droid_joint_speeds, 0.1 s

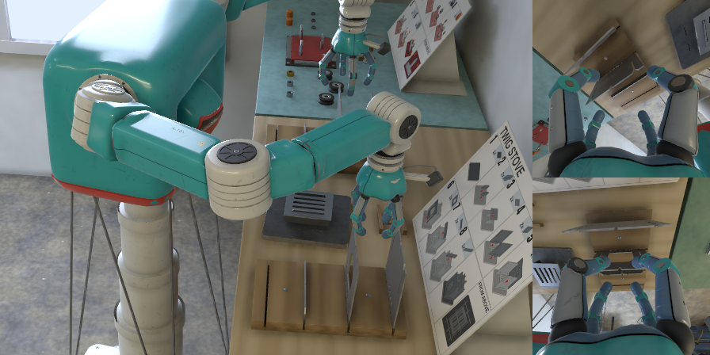R joints 85 50 -68 86 -85 95 0, 514 -208 194, -1 1 -100, -60 -80 0, 44, tips 0 -29 123, 29 0 123, 0 29 123, -28 0 123. L joints 73 75 -53 121 -79 98 -7, 381 289 217, 1 0 -100, 33 -94 0, 85, tips 0 52 123, 46 0 123, 0 -46 123, -47 0 123. Torso joints 479. Base. Camera 561 -1357 1021, -18 82 -55, 97 24 5

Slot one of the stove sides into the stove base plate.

[0.10, -0.38, -0.04, -0.72, -0.07, -0.02, -0.51, 0.65, 0.000, 0.000, 0.000, 0.000, 0.000, 0.000, 0.000, 0.000, 0.000, 0.000, 0.000, 0.000, 0.01, 0.17, 0.05, 0.02, 0.10, 0.02, 0.34, 0.46, 0.000, -0.025, -0.001, -0.037, 0.000, 0.000, 0.000, 0.040, -0.001, 0.040, 0.000, -0.001, 0.000, 0.000, 0.000, 0.00]
